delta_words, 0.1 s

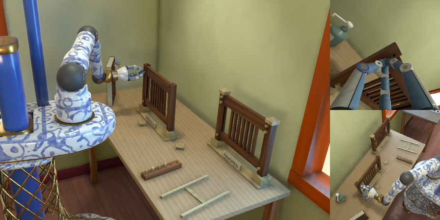R -110 680 1872, 90 2 44, 40 -50 -77, 0, tips 0 -6 146, 7 3 147, -5 3 147. Base. Camera 1635, 2 44 90, 100 -4 0

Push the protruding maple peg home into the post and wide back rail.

R right 11 away 5 open 56t500533472i459477454m541477453 B500500500
